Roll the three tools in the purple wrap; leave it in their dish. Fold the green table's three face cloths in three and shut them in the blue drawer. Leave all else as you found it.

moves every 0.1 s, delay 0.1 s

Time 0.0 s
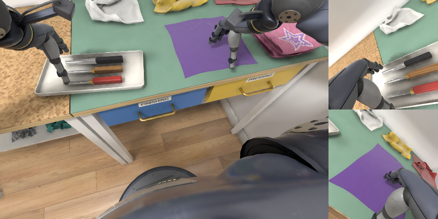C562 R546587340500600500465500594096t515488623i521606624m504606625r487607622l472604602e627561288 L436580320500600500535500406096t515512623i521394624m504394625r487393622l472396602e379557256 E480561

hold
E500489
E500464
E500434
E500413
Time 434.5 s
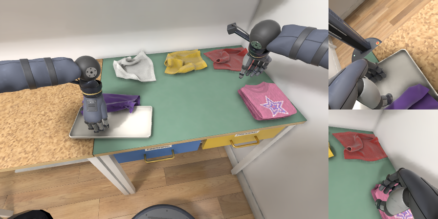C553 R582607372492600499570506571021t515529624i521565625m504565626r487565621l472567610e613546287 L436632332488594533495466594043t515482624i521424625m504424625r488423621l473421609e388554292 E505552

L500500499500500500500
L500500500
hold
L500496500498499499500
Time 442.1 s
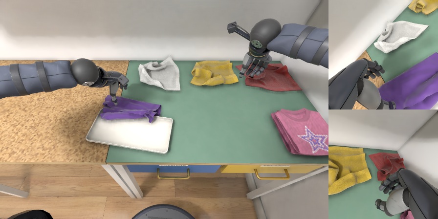C552 R582607372492600499570506571021t515529624i521565625m504565626r487565621l472567610e613546287 L456622356500600501479501402072t515497624i521410625m504410625r488409621l473407608e385556288 E505552

hold
R482501491500497499500t500497500i500503500m500503500r500503500l500503500 L494498496500500499500t500489500i500510500m500508500r500509500l500508501
R464501481501494498500 L487496491500500498500t500486500i500513500m500512500r500512500l500512501
R456501478501493497500t500498500i500502500 L485495489500500497500t500487500i500513500m500512500r500512500l500513500e486496483
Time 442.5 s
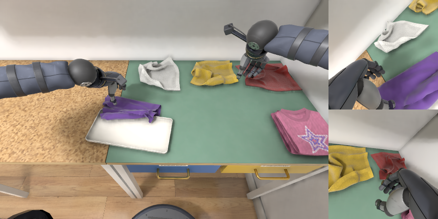C553 R574607368494600500567504574025t515527624i521567625m504567626r487567621l472569610e612545287 L453621354502600501479501402056t515489624i521418625m504417625r488417621l473416609e381556285 E505552

R456502478501493498500 L485496489500500497500t500489500i500512500m500512500r500512500l500512500e487496483
R457504479500493498500 L487497489500500497500t500491500i500505500m500505500r500507500l500505500
R458505479500493498500 L489497489500500497500t500498500i500505500m500505500r500505500l500505500
R458504479500493498500 L490497489500500497500t500498500m500504500r500503500
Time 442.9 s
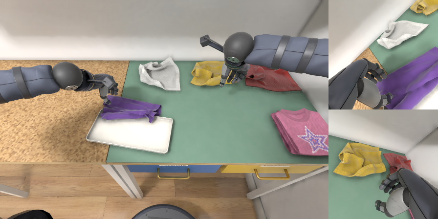C553 R556609359497600501559501581026t515526624i521567625m504568626r487568621l472570610e607545291 L448620349506600501480503402035t515478624i521428625m504427625r488428621l473426609e376555277 E505552

R458505479500492498500 L489498489500500497500t500501500i500501500m500501500
R457505480500492498500 L490499488500501497500t500492499i500503499m500502499
R458506480500493499500 L492499488500501497500t500499500i500501500m500501500
R458506480501494501500 L493499488500501497500t500493499i500504500m500503500
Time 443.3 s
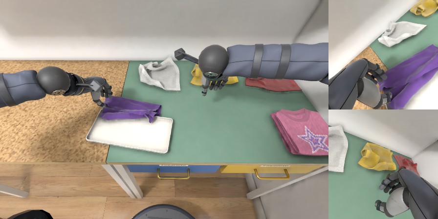C552 R540611351500600501550499586026t515526624i521567625m504568626r487568621l472570610e601545296 L445619345510599502479504402029t515475624i521431625m504430625r488430621l473428609e373555271 E505552

R459507480501494503500 L493500488500501497500t500502500i500498500m500499500
R459508480500493503500 L492500487500501498500i500499500m500499500
R459509481500493503500 L492500487500501498500t500503501m500499500
R458509481500494503500 L494500487500501497500
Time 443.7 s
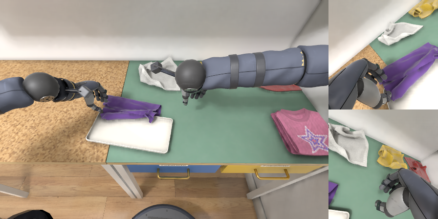C552 R521614342497600501541500591026t515526624i521567625m504568626r487568621l472570610e591547301 L441619340514599502478505403030t515475624i521431625m504430625r488430621l473428609e370556264 E505552

R459510481500494503500 L494501487500501497500
R459511481500494502500 L495500487500502497500
R459511481500494502500 L496500486
R459512481500493503500 L496500486500501498500
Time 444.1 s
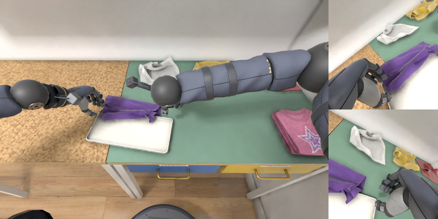C552 R503618333493600501533501594026t515526624i521567625m504568626r487568621l472570610e578550305 L439619334518598502476506403030t515476624i521431625m504430625r488430621l473428609e367556256 E505552

R462512483500494503500 L497500487500501497500
R476507490500496502500 L498500492
L500500497
R501500500
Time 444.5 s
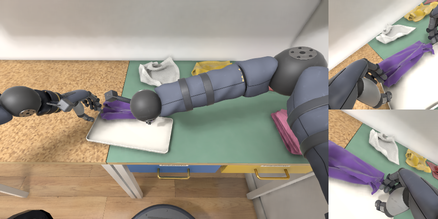C552 R490622328490600501526502597026t515526624i521567625m504568626r487568621l472570610e567554308 L438619329521598502475507403030t515476624i521431625m504430625r488430621l473428609e366556250 E505552

hold
R500501500500501500500
R498502503501506498500
R496505506502512495500
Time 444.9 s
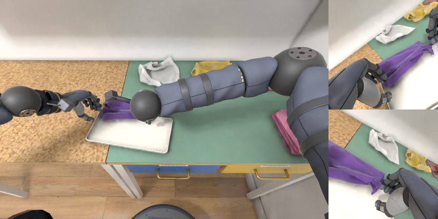C552 R490623328491600501529501596026t515526624i521567625m504568626r487568621l472570610e565555308 L438619329521598502475507403030t515476624i521431625m504430625r488430621l473428609e366556250 E505552

R495507506503514495500e475510501
R496507506503514495500e476520499
R497507505503514494500e479524498
R498508504503514495500e479523497
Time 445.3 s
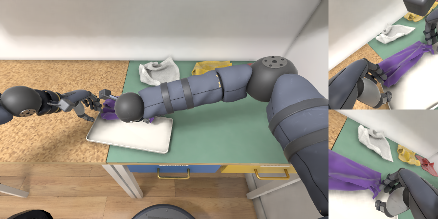C553 R489626331499600506547495588026t515526624i521567625m504568626r487568621l472570610e557560308 L438620329521598502475507403030t515476624i521431625m504430625r488430621l473428609e366557250 E505552

R498509503502512496500e483524496
R498507502501509496500e487522495
R500509501501505498500e493517496
R501510501
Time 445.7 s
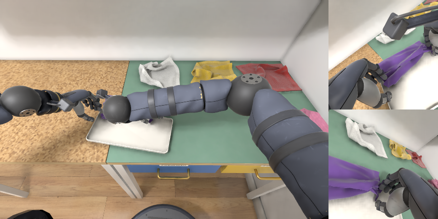C552 R488630332506599508560490579026t515526624i521567625m504568626r487568621l472570610e549571305 L438619329521598502475507403030t515476624i521431625m504430625r488430621l473428609e366556250 E505552

R501510501
R501509501e501510498
R500506500e501509498
Re501504499
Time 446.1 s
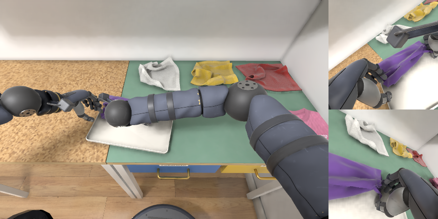C552 R488633332506599508560490579026t515526624i521567625m504568626r487568621l472570610e549574305 L438619329521598502475507403030t515476624i521431625m504430625r488430621l473428609e366556250 E505552

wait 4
R500499500
hold
R499500500
hold
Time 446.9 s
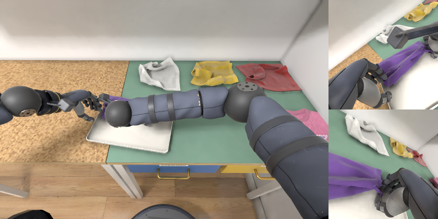C552 R488633332506599508560490579026t515526624i521567625m504568626r487568621l472570610e549575305 L438619329521598502475507403030t515476624i521431625m504430625r488430621l473428609e366556250 E505552

R500500500
Rt500504500i500496500m500495500r500496500l500495500
Rt500505500i500495500m500494500
Rt500505500i500495500m500494500r500495500l500494500
Rt500504500i500495500m500494500r500495500l500494500
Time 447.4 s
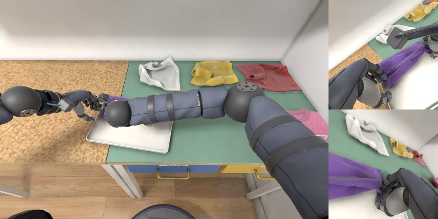C552 R488633332506599508560490579018t515530624i521563625m504563626r487564621l472565610e549575305 L438619329521598502475507403030t515476624i521431625m504430625r488430621l473428609e366556250 E505552

Rt500504500i500495500m500494500r500495500l500494500
Rt500504500i500495500m500494500r500495500l500494500
Rt500504500i500494500m500494500r500495500l500494500
Rt500504500i500494500m500494500r500495500l500494500
